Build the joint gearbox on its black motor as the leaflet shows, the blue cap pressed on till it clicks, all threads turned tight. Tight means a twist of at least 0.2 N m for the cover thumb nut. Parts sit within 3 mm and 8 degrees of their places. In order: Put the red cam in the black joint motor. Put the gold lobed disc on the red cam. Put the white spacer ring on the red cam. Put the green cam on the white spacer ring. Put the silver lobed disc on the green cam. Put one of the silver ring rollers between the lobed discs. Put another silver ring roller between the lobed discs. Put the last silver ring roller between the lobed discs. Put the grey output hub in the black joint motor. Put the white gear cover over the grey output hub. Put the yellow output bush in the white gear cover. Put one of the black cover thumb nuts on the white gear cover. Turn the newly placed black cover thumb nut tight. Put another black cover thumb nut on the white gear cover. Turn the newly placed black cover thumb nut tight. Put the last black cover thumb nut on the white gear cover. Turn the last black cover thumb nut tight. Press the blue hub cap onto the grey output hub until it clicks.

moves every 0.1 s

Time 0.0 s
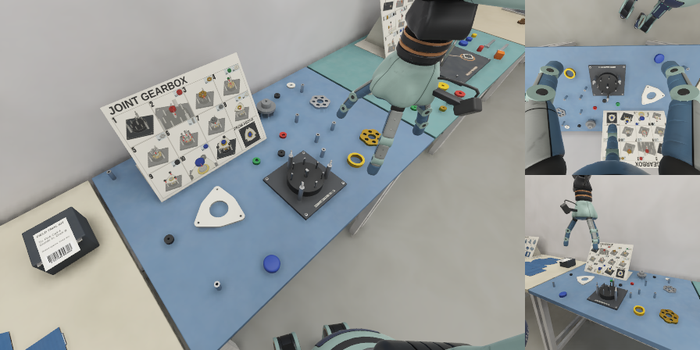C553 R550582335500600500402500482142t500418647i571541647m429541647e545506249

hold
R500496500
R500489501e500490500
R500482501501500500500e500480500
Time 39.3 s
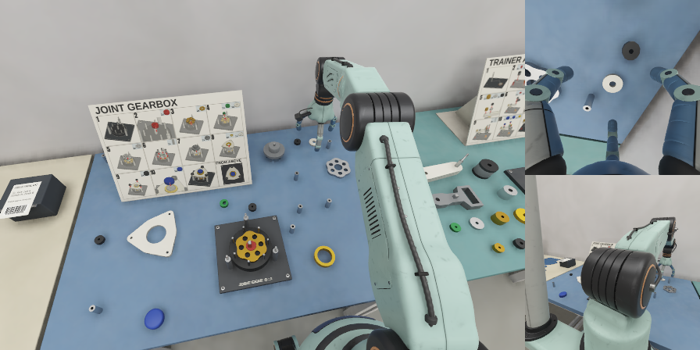C553 R546663421500600500504500600116t500433646i556532646m443533646e546577337

Rt500505500i489494500m511494500
Rt500506500i489494500m511494500
Rt500508500i489494500m511494500
Rt500509500i489494497m511494498
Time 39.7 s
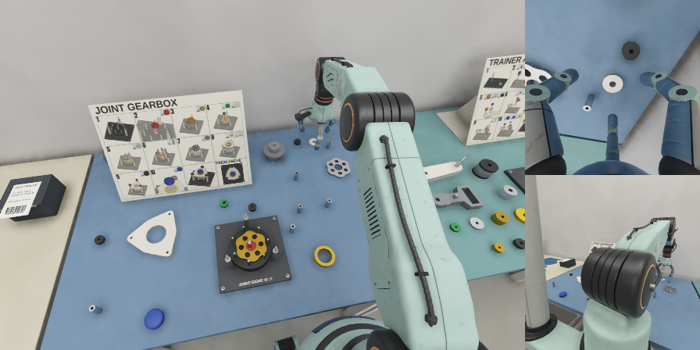C553 R546663421500600500504500600091t500440647i543525646m456526646e546577337

Rt500509500i490494493m510494494
Rt500509500i489493488m510494490
Rt500509500i496497494m505497494
Rt500511495i496498494m504497494
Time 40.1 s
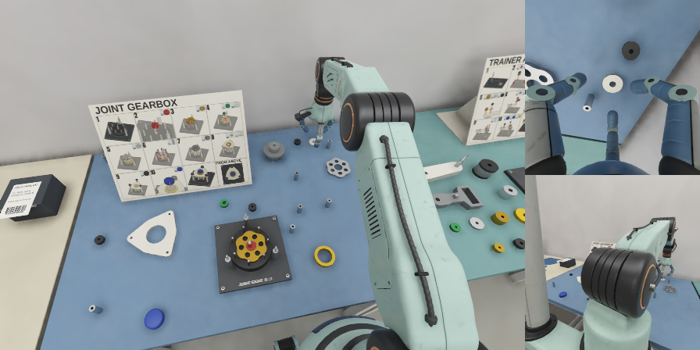C553 R546663421500600500504500600064t500451647i530517637m469518638e546577337

Rt500512491i498499496m503498495
Rt500512489i498499497
Rt500509495i497498498m503498498
Rt500506500i492495496m508495496
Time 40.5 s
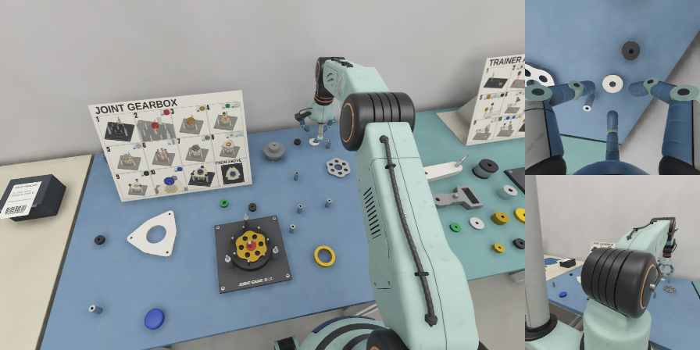C553 R546663421500600500504500600050t500466636i528516633m472516633e546577337

Rt500499502i500500499m500500499
Rt500500496i502501501m498501500
hold
R500501500
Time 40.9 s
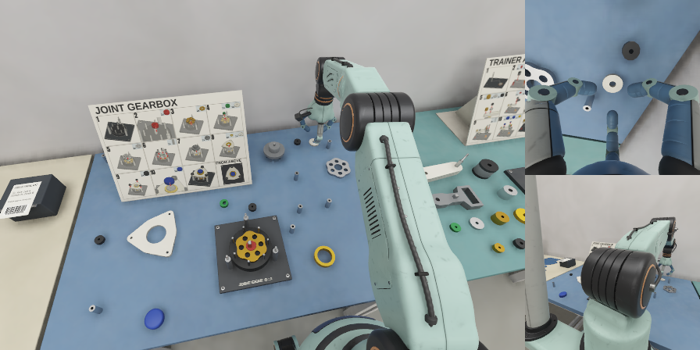C553 R546663421500600500504500600048t500468634i527516633m473516633e546577337

hold
R500501501
hold
R501501500
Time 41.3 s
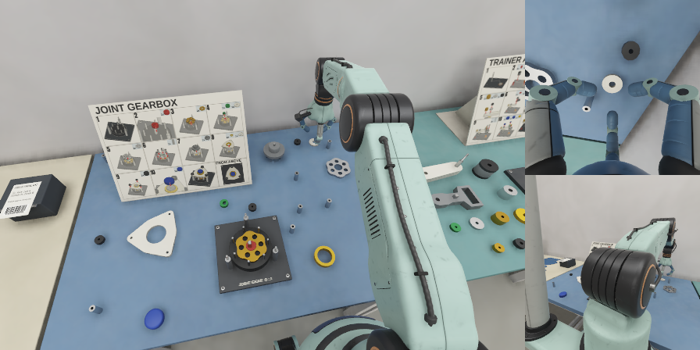C553 R546664421500600500504500600048t500468633i528516633m472516633e546578337

R501501500
R500501500
R500501500
R500501500
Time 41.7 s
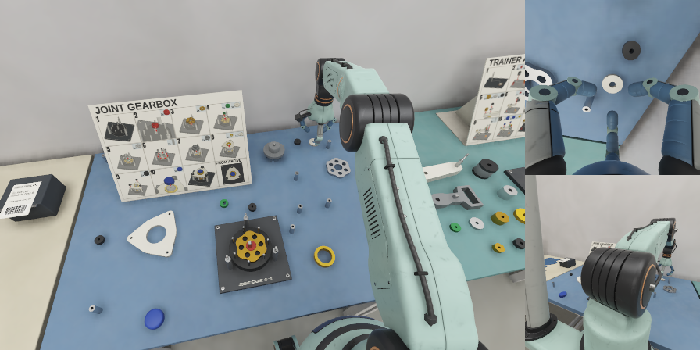C553 R547664421500600500504500600048t500468633i528516633m472516633e546578337

R500501500
R500502501
hold
R500501500
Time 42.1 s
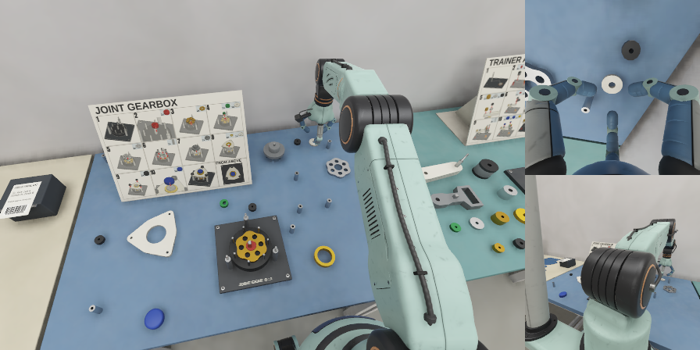C553 R547665421500600500504500600048t500468633i528516633m472516633e546579337

R500501499
hold
R500501500
hold
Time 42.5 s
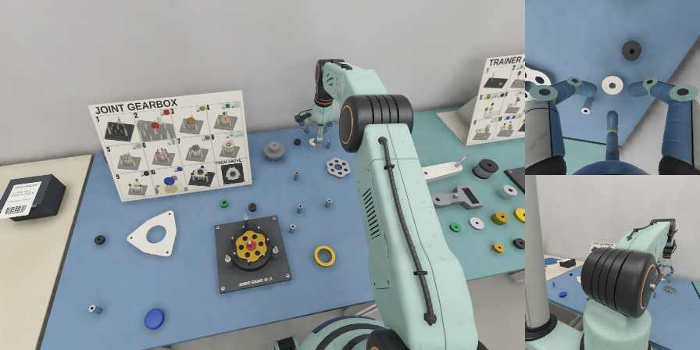C553 R547665421500600500504500600048t500468633i528516633m472516633e546578337

R500502500
hold
hold
hold
R500501500
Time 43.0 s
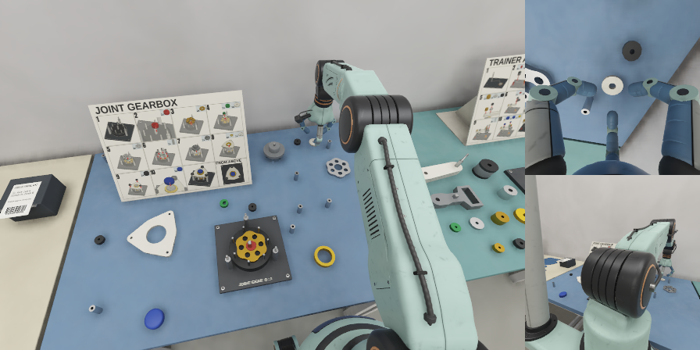C553 R547666421500600500504500600048t500468633i528516633m472516633e546579337

hold
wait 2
R500501500
hold
hold
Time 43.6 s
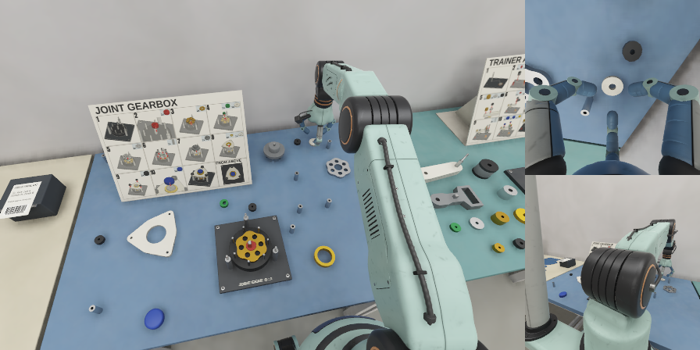C553 R547666421500600500504500600048t500468633i528516633m472516633e546579338

hold
R501510500
R501520501
R500522501
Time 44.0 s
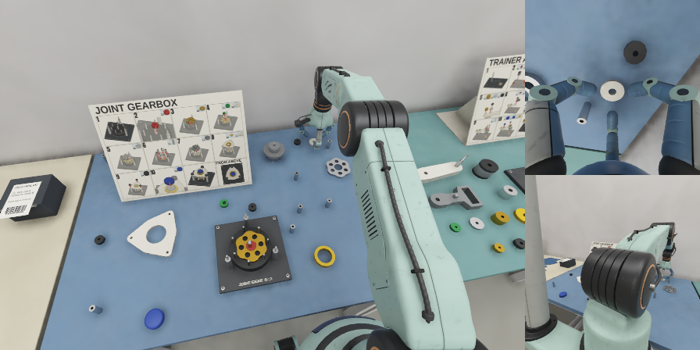C553 R547672421500600500504500600049t500468633i528516633m472516633e546582338

R500518500
R500512500
R500508500
R500506500
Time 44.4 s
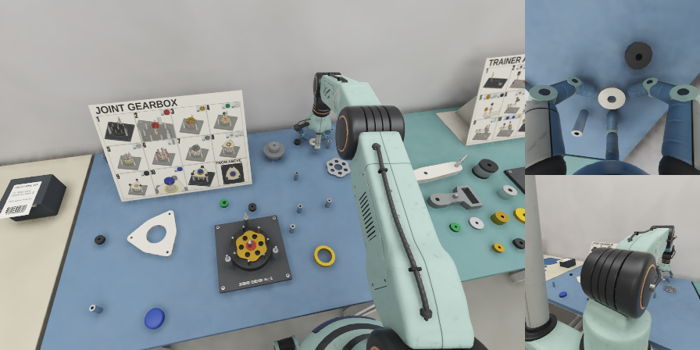C553 R547675422500600501504499600048t500468633i528516632m472516632e546585339

R500506500t500505500i496498500m505498500
hold
hold
Rt500506501i496498501m504498501
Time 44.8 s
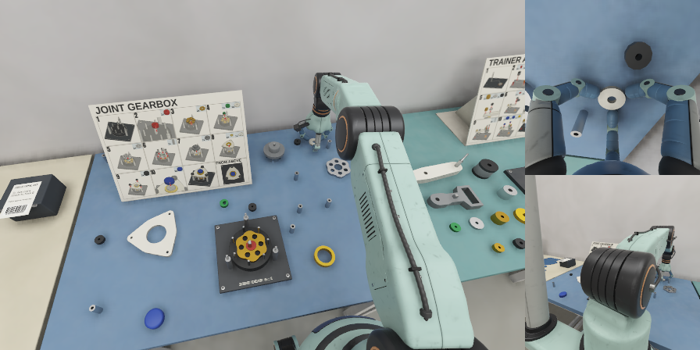C553 R547676422500600501504499600039t500473632i524514632m476514632e546586339

Ri496498501m503498501
Rm503498501
Rt500498500i500500501m500499500
Rt500502498i494497497m506496497
Rt500507496i488493493m512493493
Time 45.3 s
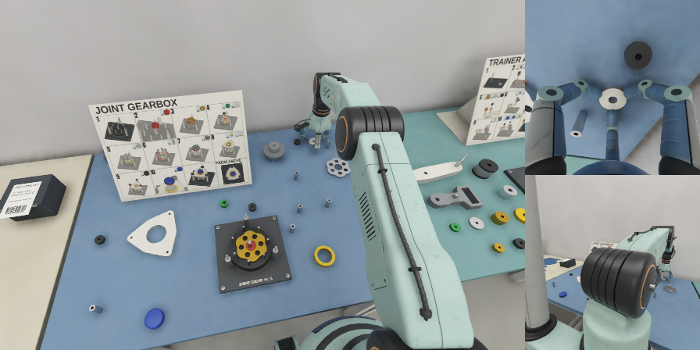C553 R547676422500600501504499600034t500475632i522512632m478512632e546586339

Rt500511495i485492491m515492491
hold
hold
R500500500
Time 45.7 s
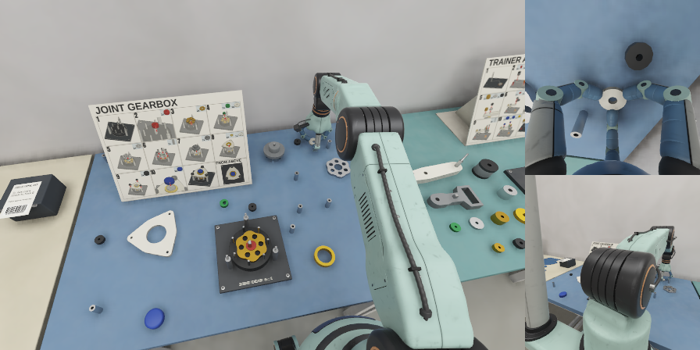C553 R547676421500600500504500600032t500476631i521512631m479512631e546586339

R500494499
R498486495
R494479489
R486481476500501500500
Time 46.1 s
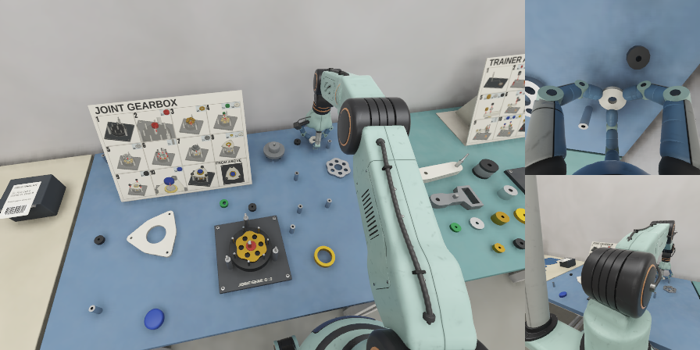C553 R546671419500600500504500600032t500476632i520513631m479511631e545578337

R479486462500502500500t500510494i488491492
R476488455500502500500
R475488453500502500500
R475489453499502500500
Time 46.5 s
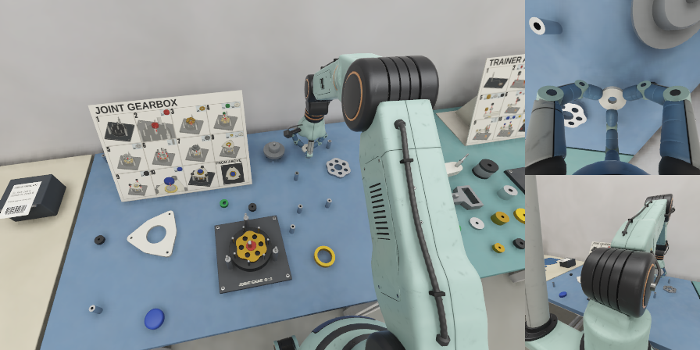C553 R535665401500600502507498600032t500476632i520512631m479511631e540555328

R476489454499502500500
R475489454499502500500
R475490455499502500500
R475490454499502501500
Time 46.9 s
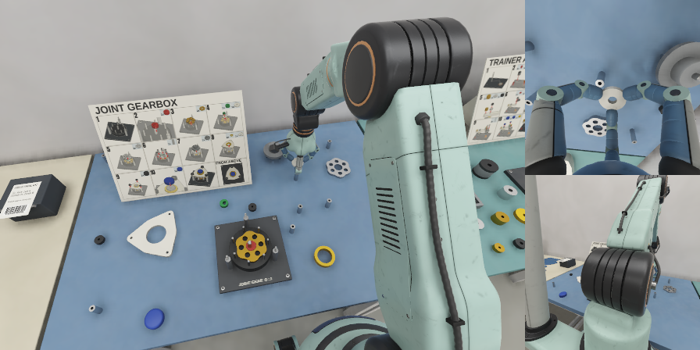C553 R524661381501600502510498599032t500476632i520512631m479511631e535540317

R476489455499502501500
R475489454499502500500i488490493m515494492
R475489454499502500500
R476490455499502500500
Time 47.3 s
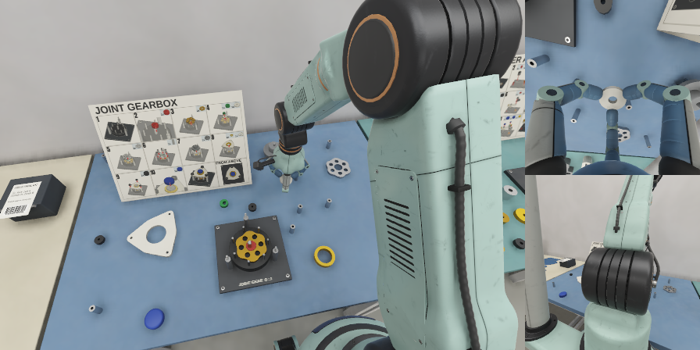C553 R514656361500600502513498599032t500476632i521512632m479512631e530529305

R475490455499502500500
R475489454
R476489455499502500500i486490491
R475489456
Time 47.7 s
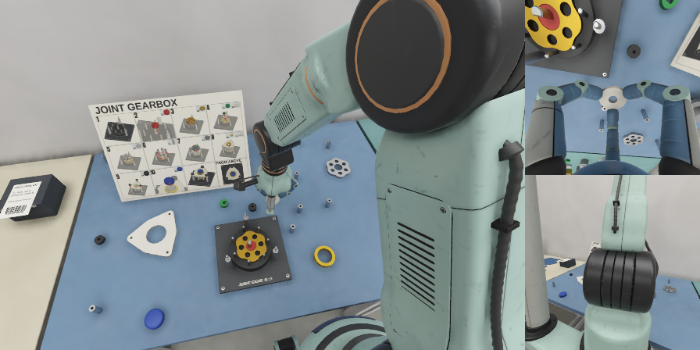C553 R503651341501600502516498599032t500476632i521512632m480512631e527521292

R475490455499502500500
R475491455499502500500
R477494458499502501500
R481504466
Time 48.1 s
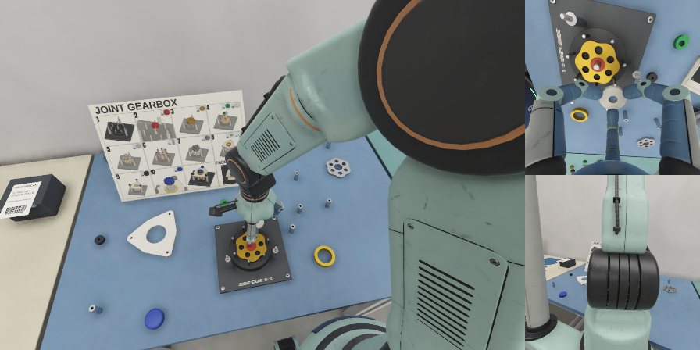C553 R492648322501600502519498598032t500476632i521512632m480512631e525516281

R486515476499501500500
R493522488
R498522497
R500515500
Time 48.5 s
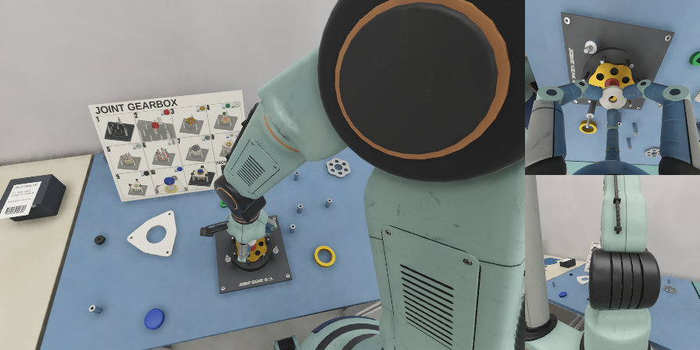C553 R488655315501600501520499598032t500476632i521512632m480512631e520518283

R500507500
Ri486490490m513492492
hold
hold
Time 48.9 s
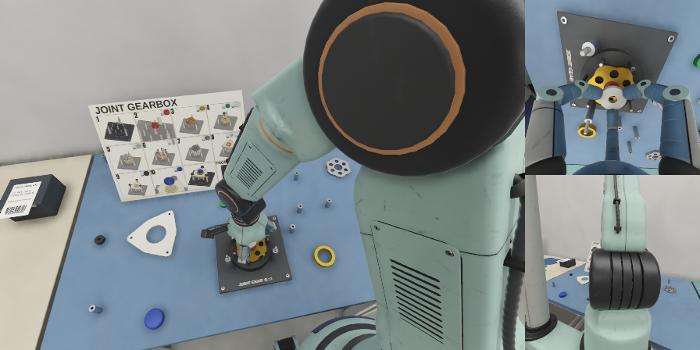C553 R488657315501600501520499598032t500476632i521511632m480512631e519519285

R500501500
R501501500
R501502500
R501504500
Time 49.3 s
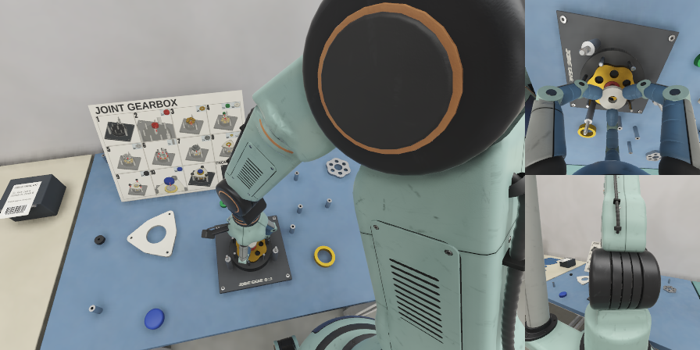C553 R488658315500600501520499598032t500476632i521511632m479512631e518520285

R500505500
R500505500
R500505500
R500505500
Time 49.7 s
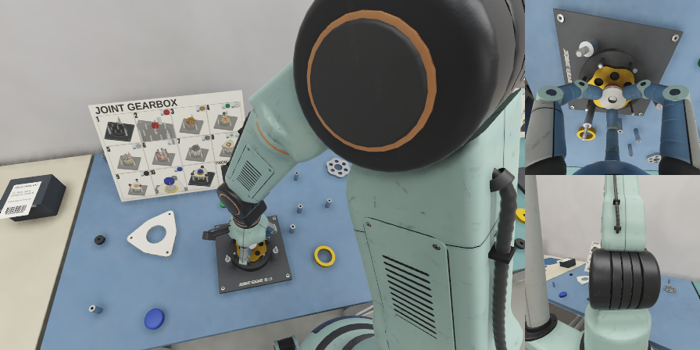C553 R488660315501600501520499598032t500476632i521511632m479511631e517521286

R500504500
hold
Rt500505497i493495496m507496497
Rt500499500i499500500m501500500
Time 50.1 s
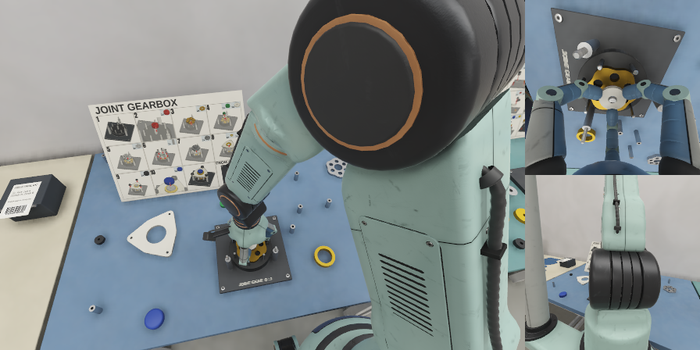C553 R488661315500600501520499598032t500476632i521511632m479511631e517521287

Rt500498500i502501500m498501500
Rt500496500i503502500m497502500
hold
hold
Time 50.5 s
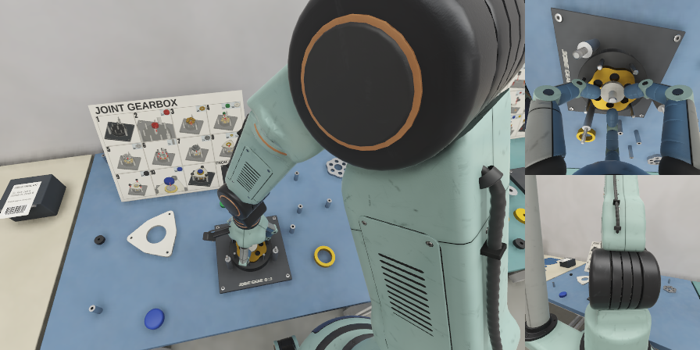C553 R488661315501600501520499598038t500473632i523513632m477513632e517521287

hold
hold
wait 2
R500492500
R500482500
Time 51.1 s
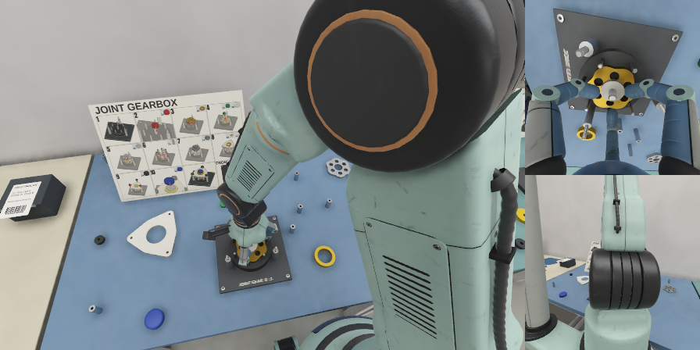C553 R489658315501600501520499598039t500472632i524513632m476513632e518521286

R500473500
R500470500
R500474500t500499501i500501501m499501501
R500482500
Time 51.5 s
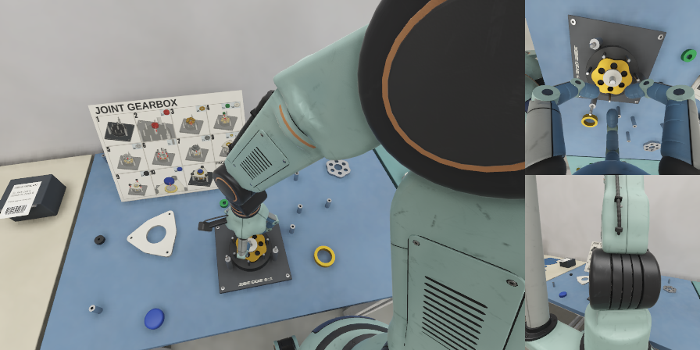C553 R488647315500600501520499598040t500471632i524514632m476514632e524515279

R500491500
hold
hold
Ri501500500
Rt500494505i506503505m494503505
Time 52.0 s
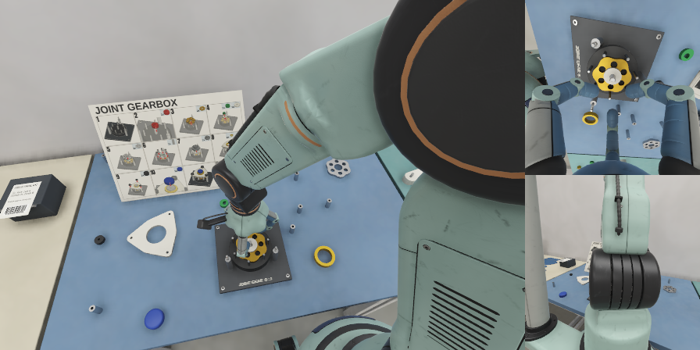C553 R489646315501600501520499598041t500471633i525514633m475514633e525514277

Rt500480513i520511514m480511514
Rt500461515i531518515m468518515
Rt500460509i536521509m464521509
Rt500468501
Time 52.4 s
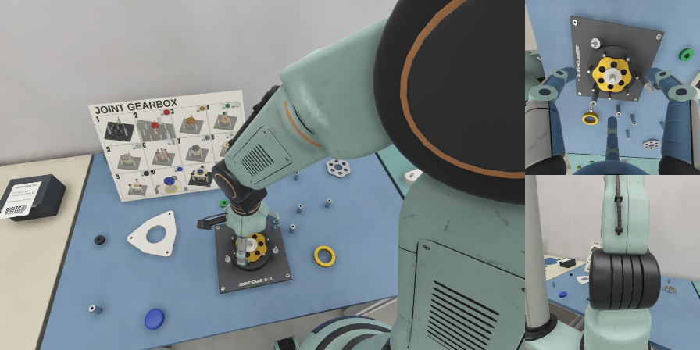C553 R489646315501600501520499598121t500431649i559534649m441534649e525514277

Rt500482498i517510498m483510498
hold
hold
R499500503t500505500i496498499m504498499
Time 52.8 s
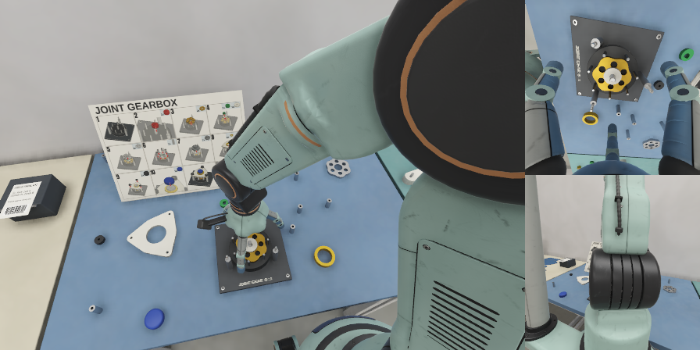C553 R488646315501600501520499598142t500418647i570540647m429541647e525514277

R498501505t500515500i490495500m510494500
R497502508500501500500t500512500i491495500m510495500
R497503510t500510499i491495499m509495499
R497504511t500505499i491495499m509495499
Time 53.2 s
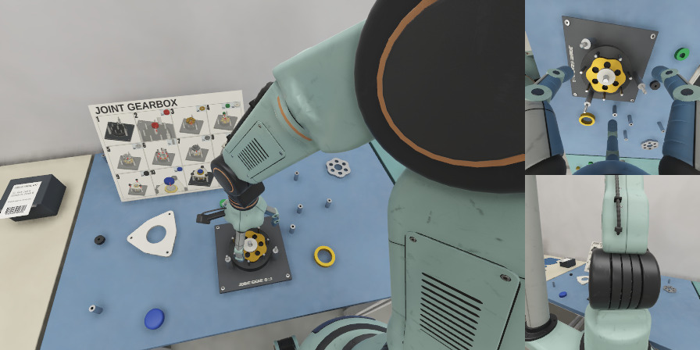C553 R487647319501600501521499598118t500433647i558534647m442534647e524515279

R496504513500501500500t500505500i491494500m509494500
R495504514t500505500i490494500m511494500
R494504515500501500500t500506500i489494500m511494500
R495505516500501500500t500507500i490494500m510494500
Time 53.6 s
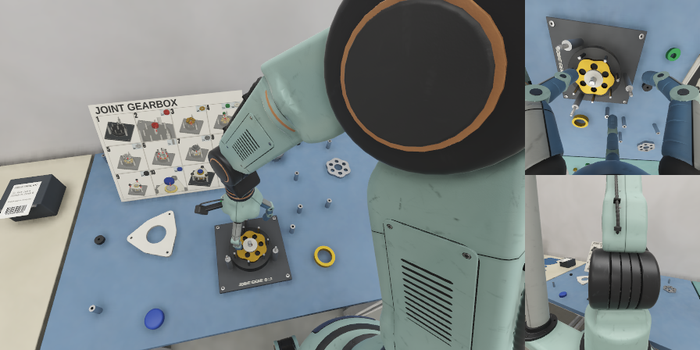C553 R485648325501600500522499598095t500440647i546527647m454527646e521518284

R495505516500501501500t500508500i490494500m510494500
R494505516500501501500t500509500i490494500m510494500
R494504516t500509500i490494500m510494500
R494504515501501500500t500509500i490494500m510494500
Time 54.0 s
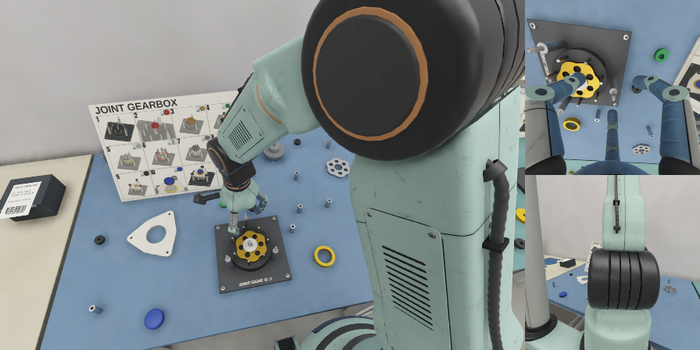C553 R483650332500600500523500597070t500450647i535520647m466520647e519521289

R494505515501502500500t500511500i490494500m510494500
R493505516t500512500i494497500m504498500
R493505516500501500500t500512500i495497500m504498500
R493505515500501500500t500512500i497498500m503498500
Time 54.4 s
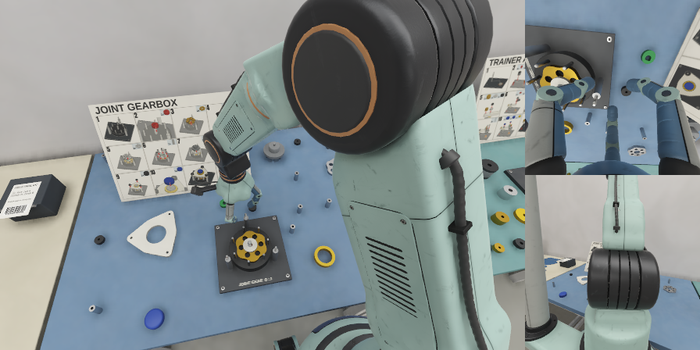C553 R480653339500600500526500597050t500464647i527515647m472516647e516525293

R492505515500501500500t500502499i495497499m506497499
R491504515500501500500t500508497i487492495m514492495
R491505514500501500500t500503499i497498499m503498499
R490505514500502500500t500510498i492495497m507496497
